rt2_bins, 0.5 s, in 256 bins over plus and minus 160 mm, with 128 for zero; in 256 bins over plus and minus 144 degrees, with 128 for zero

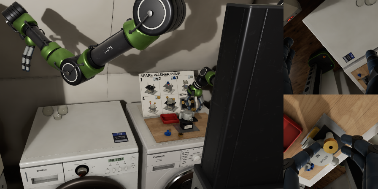R 633 -152 136, -5 -5 -100, -57 -82 7, 36, tips 0 -27 146, 12 26 146, -12 26 147. L 517 680 467, 10 2 -99, 81 -58 7, 126, tips 0 75 145, 12 -74 147, -12 -74 147. Base. Camera -576 375 772, 91 -15 -40, -15 -99 3

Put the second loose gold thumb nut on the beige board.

0 128 128 128 128 128 122 182 128 128 128 128 128 128 128 128 128 128 128 128 128 128 128 0 128 128 128 128 128 128 128 128 128 128 128 128
